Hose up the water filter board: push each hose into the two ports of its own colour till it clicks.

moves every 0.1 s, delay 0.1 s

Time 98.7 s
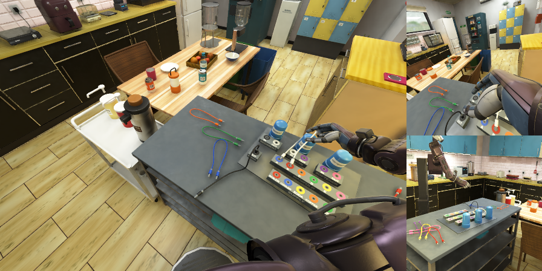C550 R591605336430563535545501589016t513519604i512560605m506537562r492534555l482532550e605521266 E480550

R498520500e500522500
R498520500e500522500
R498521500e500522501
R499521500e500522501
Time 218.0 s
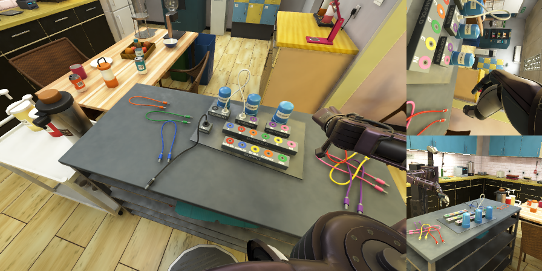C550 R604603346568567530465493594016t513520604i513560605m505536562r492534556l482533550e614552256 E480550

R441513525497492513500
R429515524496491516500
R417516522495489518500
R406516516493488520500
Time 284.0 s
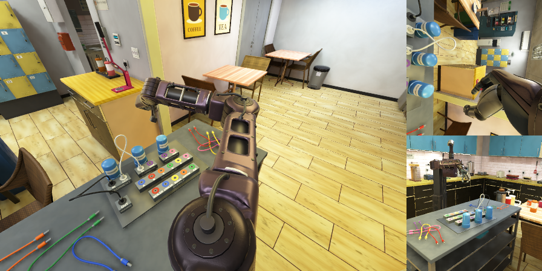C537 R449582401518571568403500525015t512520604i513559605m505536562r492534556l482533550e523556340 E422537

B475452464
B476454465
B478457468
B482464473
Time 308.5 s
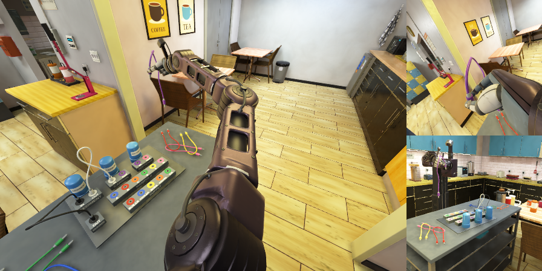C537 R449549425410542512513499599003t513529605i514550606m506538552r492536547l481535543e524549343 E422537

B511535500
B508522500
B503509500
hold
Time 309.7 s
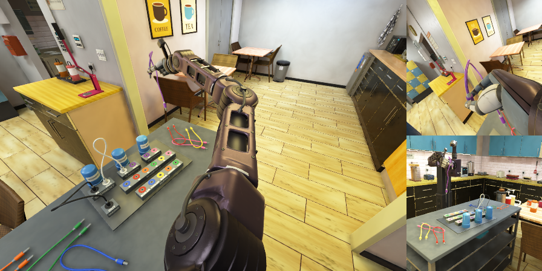C537 R449550425410542512513500599003t513529605i514550606m506538552r492536547l481535543e523549342 E422537

hold
hold
R500501498
R500506498e498508501
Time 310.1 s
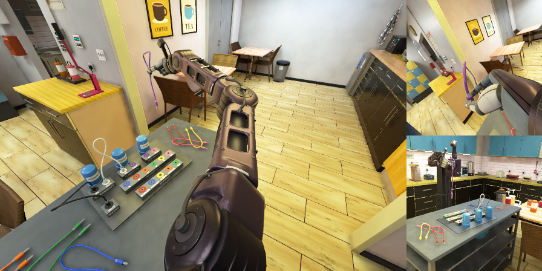C537 R449549425410542512513500599003t513529605i514550606m506538552r492536547l481535543e523549342 E422537

R499511498e498515501
R499516498e498519501
R499522498e499520500
R500527498e500523500
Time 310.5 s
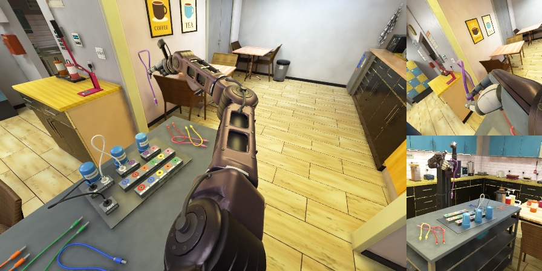C537 R449550425410542512513500599003t513529605i514550606m506538552r492536547l481535543e523549342 E422537

R500527498e500525500
R500523498e499525501
R500520498e498523501
R499520498e498523501
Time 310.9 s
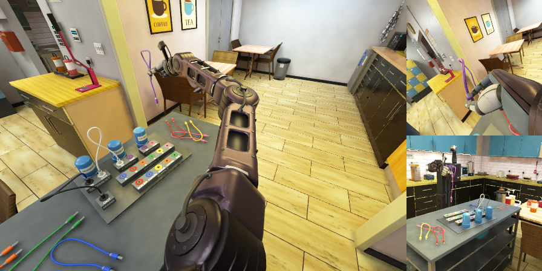C537 R449551425410542512513500599003t513529605i514550606m506538552r492536547l481535543e524548342 E422537

R500519498e498521501
R499519498e498521501
R500520498e498521501
R499521498e498523501
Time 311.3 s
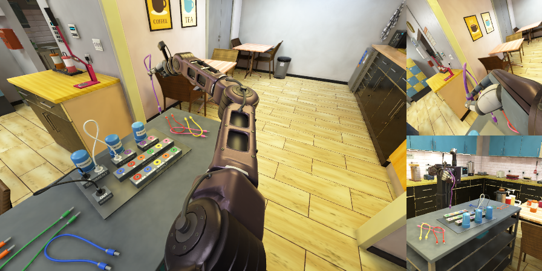C537 R449551425410542512513500599003t513529605i514550606m506538552r492536547l481535543e524548342 E422537

R500521499e498524501
R499519499e498521500
R499519498e498521500
R500520498e499524500
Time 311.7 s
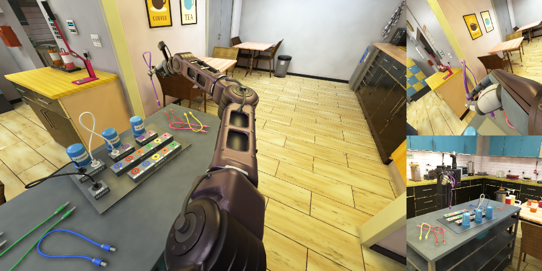C537 R449551425410542512513500599003t513529605i514550606m506538552r492536547l481535543e523547342 E422537

R500521498e499524501
R499520498e499522500
R499515498e497522501
R500509498e497519501
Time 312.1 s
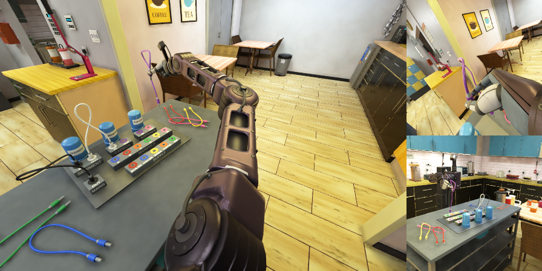C537 R449551425410542512513500599003t513529605i514550606m506538552r492536547l481535543e524548342 E422537

hold
R499500498
hold
Rt502514495i502485494
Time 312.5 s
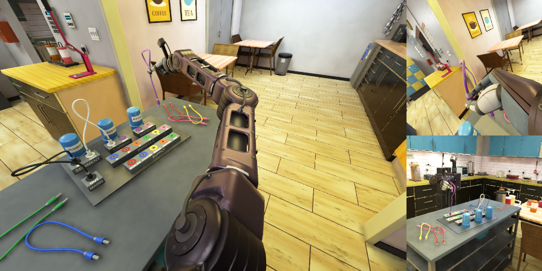C537 R449549425410542512513500599003t513529605i514550606m506538552r492536547l481535543e523549342 E422537

hold
hold
hold
hold
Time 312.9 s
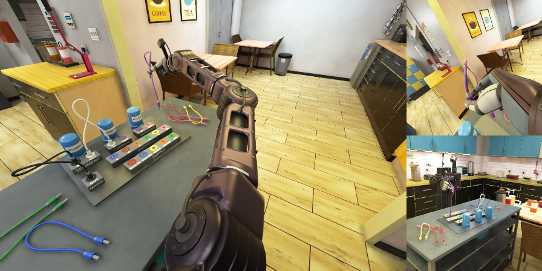C537 R449550425410542512513500599003t515528605i514550606m506538552r492536547l481535543e523549342 E422537

R503508501
R506517503
R505527503500500499500t499515495i502486495
R502534500
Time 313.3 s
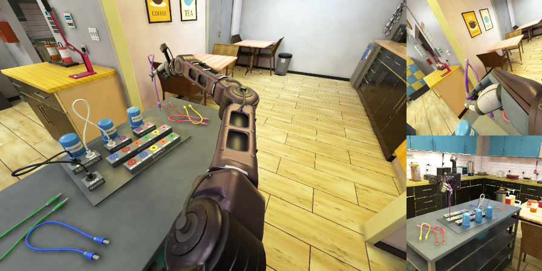C537 R451555426410542512513500599003t515528605i514550606m506538552r492536547l481535543e524549342 E422537

R499536498500501499500
R498536498
R493538496
R486539494
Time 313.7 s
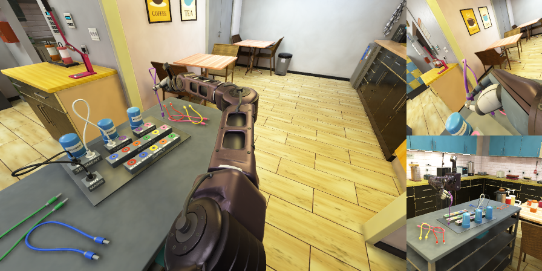C537 R451570426411543512514500599003t514529605i513550606m506538552r492536547l481535543e525550342 E422537

R477534492
R469529489
R461525486
R457522485
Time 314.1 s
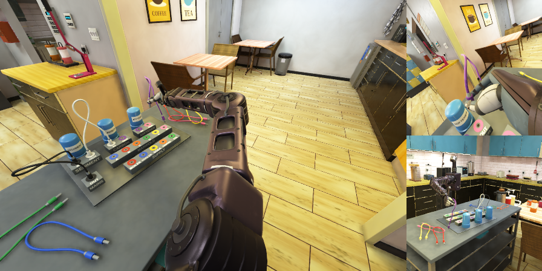C537 R440584423411544512513500599003t514529605i513550606m506538552r492536547l481535543e520554343 E422537

R460525486
R467533489
R478536492
R489534495500500500500
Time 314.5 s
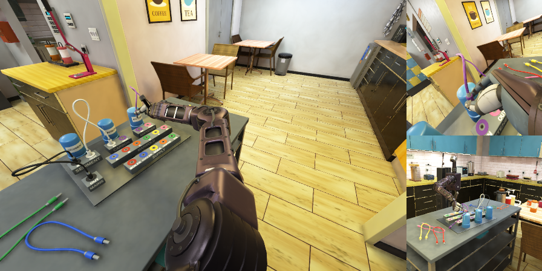C537 R425597419411543512513500599003t514529605i513550606m506538552r492536547l481535543e510565345 E422537

R496525497
R499517498
R500508498
hold
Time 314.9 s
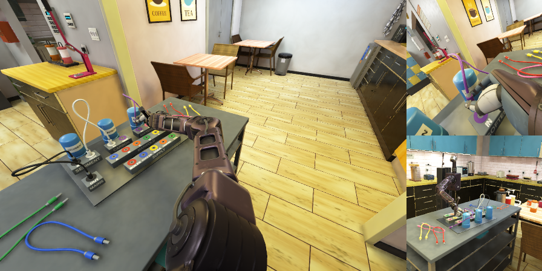C537 R423607418411543512513500599003t514529605i513550606m506538552r492536547l481535543e505572344 E422537

hold
hold
hold
R501499499
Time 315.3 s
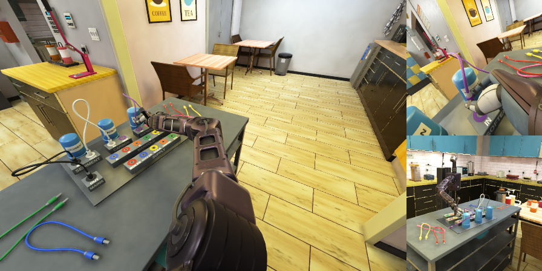C537 R423607418411543512513500599003t514529605i513550606m506538552r492536547l481535543e505573344 E422537

R502499499
hold
hold
R501501497501500499500
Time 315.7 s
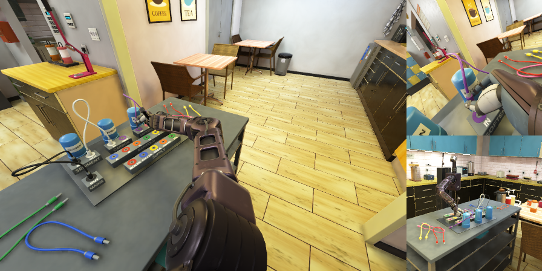C537 R423607418411543512513500599003t514529605i513550606m506538552r492536547l481535543e505573344 E422537

R501503497503500498500
R501505496504500497500
R501506496505500495500
R501505497505500495500
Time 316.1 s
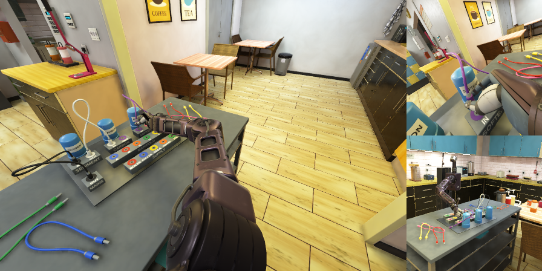C537 R423609418413547514513494599003t514529605i513550606m506538552r492536547l481535543e506574343 E422537

R501503497504500496500
R500503498
R500503498
R500503498501500500500
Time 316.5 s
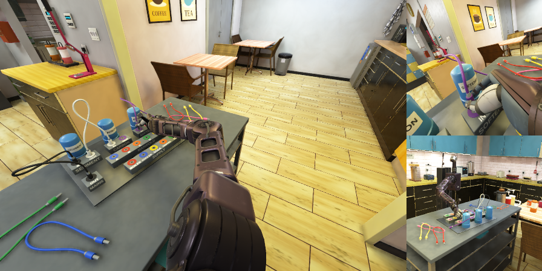C537 R424611417415550516513491599003t513529605i513550606m506538552r492536547l481535543e506575343 E422537

R501502499501501499500
R500502499500501495500
R499501498499501491500
R499501499498501489500
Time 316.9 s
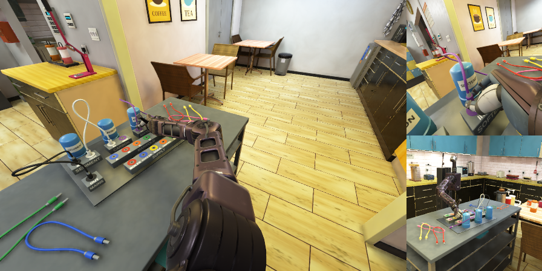C537 R423612418417554517513490599003t514529605i514550606m506538552r492536547l481535543e505575343 E422537

R499501499498501489500
R500501498499501492500t499515494i502484494
R500502498t499518493i503481492
Rt500521492i504478491
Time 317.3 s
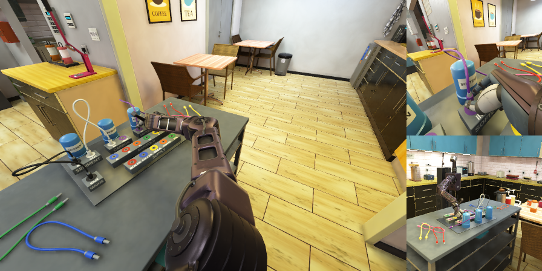C537 R424612418425564517514490599003t514529604i514550606m506538552r492536547l481535543e503572344 E422537

Rt500523490i504476489
Rt501525488i504473487
Rt501527487i506471485
hold
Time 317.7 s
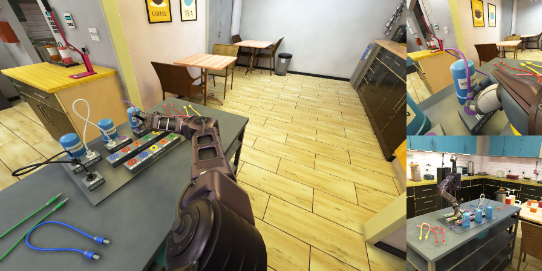C537 R424612418425564517514490599002t514530604i513550606m506538552r492536547l481535543e503572344 E422537

Rt501529485i506468482
R500502498500500499500t501530485
R500504498
R500506498i506468482
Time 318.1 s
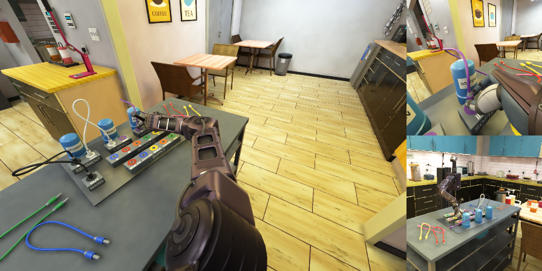C537 R424612418425564517514490599002t514530604i514550606m506538552r492536547l481535543e503572344 E422537

R500509498
R500508498
R500509497
R500511497
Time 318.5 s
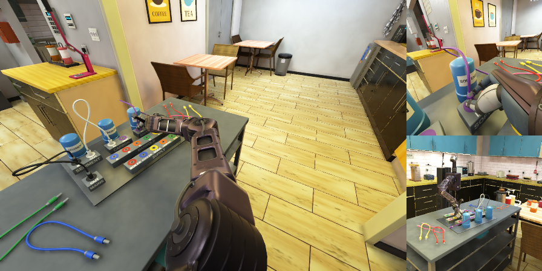C537 R424614418425564517514489598001t514531604i514550606m506538552r492536547l481535543e502573344 E422537

R499513497500499499500
R499515497
R499515497t501529484i506467481
R499511498
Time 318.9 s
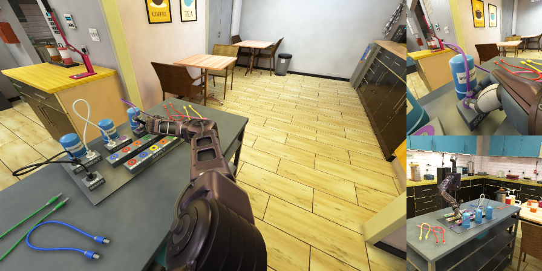C537 R424616418425564517513489598001t517531604i514551606m506538552r492536547l481535543e502574344 E422537

hold
hold
hold
hold
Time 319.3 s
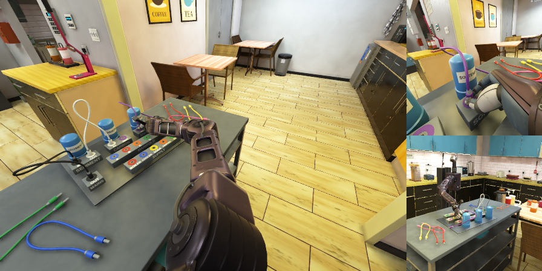C537 R424616418425564517513489598000t518532604i514552606m506538552r492536547l481535543e502575344 E422537

hold
hold
R500504499t499525487i506468483
R501500499500500500500t499519492i504475490
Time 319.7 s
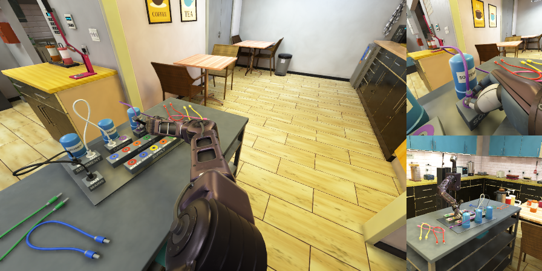C537 R424616418425564517513489598000t518532604i514552606m506538552r492536547l481535543e502575344 E422537

R501500499t499507498i501491498
Rt501500500i501501500
Rt501498500i501504500
Rt500496499i500505499
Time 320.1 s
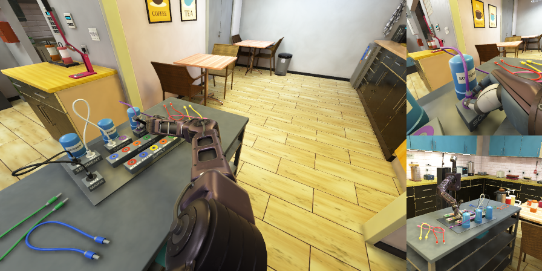C537 R424616417425564517513488598003t518530604i514553607m506538552r492536547l481535543e503574344 E422537

Rt496493500i499506499m500499504r500499504l501498502
Rt495493500i499503499m500499505r500499503l500499502
Rt495496501i499500500m500498507r500498506l501498505
R500498499499500500500m500499506r500500503l500499503
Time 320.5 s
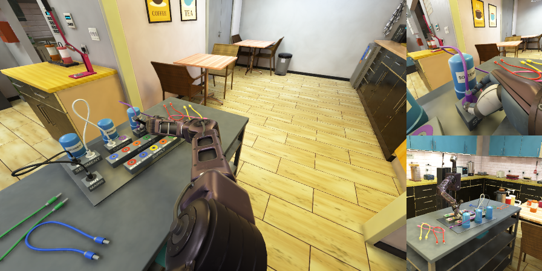C537 R424616417425564517513489598012t515523604i513558605m506537556r492535550l482534545e503574343 E422537

R500494500497500498500m500500502r500500503
R499489501494501495500t498499500m500500502r500500502l500500501
R499487501492501493500t499500500m499500502l500500501
R498487500492500494500r500500502
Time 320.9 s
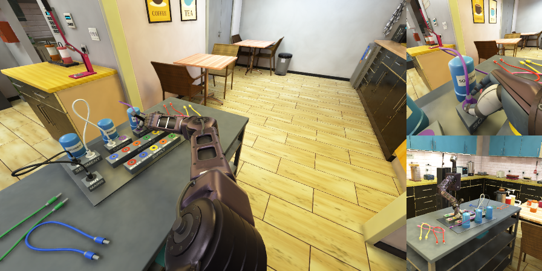C537 R424613418428568514514494599012t513522605i513557606m506536560r492534554l482533548e502572344 E422537

R498492499495500496500l500500501
Rr500500501l501500501
Rr500499501l501500501
Rt500506500i500493500l501500501
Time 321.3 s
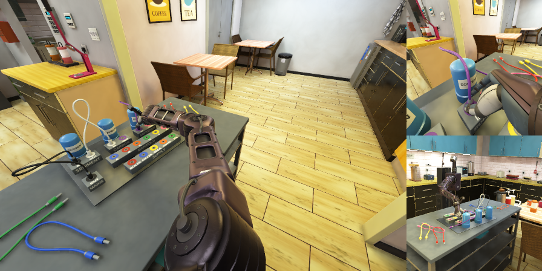C537 R424611418432572510514500599011t512523605i513557606m505536562r492534555l482533549e500570344 E422537

Rl500500501
R500499498t500506500i501492500
Rt500505500i501492500
Rt500505500i501493499
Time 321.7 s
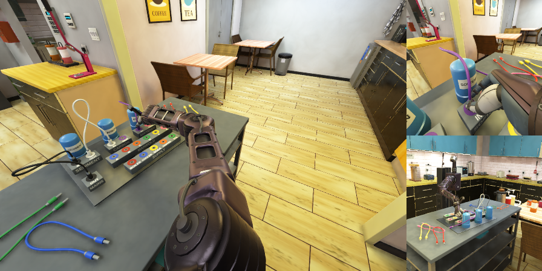C537 R424611418431572510514500599002t512528605i513549606m505536562r492534556l482533550e500570344 E422537

Rt500502499i501494499
Rt501511497i502488496m500500499r500500499l500500499
Rt502520492i504479491m501500498r500500497l500500498
Rt503525489i505474487m501500497l501500498
R500502498i505475488l501500498
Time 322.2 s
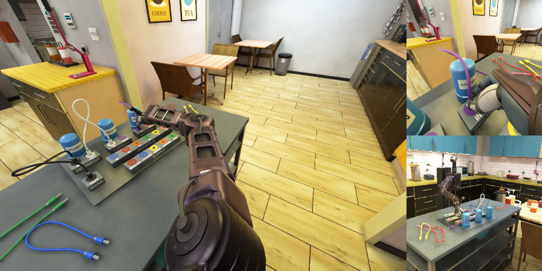C537 R424611418431572510514500599000t513530605i513546606m505536561r492534554l482533549e500570344 E422537

R500504497m500500497r500500498l501501498
R501506497r500500498
R500508497m500500497r500500498l500500498
R500510497
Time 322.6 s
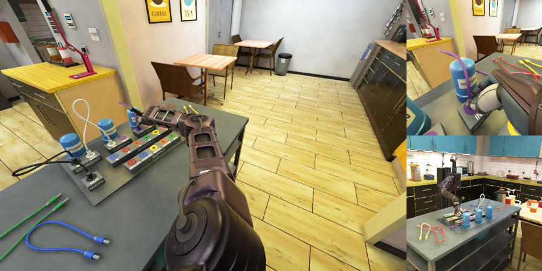C537 R424611418431571510514499599000t513531604i514546606m506536557r492534552l483534546e500571344 E422537

R500512497t502523490m500500497r500500498l500500498
hold
hold
R498511497m500501499r500501498l500501499
hold
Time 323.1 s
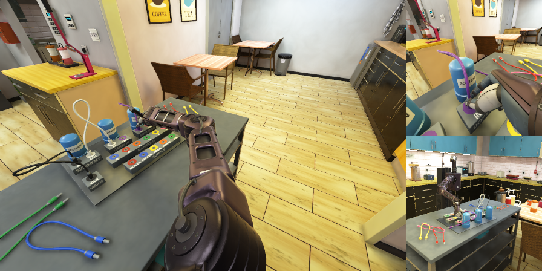C537 R424612418430571511514499599000t515532604i514547606m506536554r492533550l482533544e500571345 E422537

hold
R500506498499500499500
R501501499500500500500t500522490m500501499r499501499l500501499
R501500499t499515494i503482492m500500501r499500501l500500501
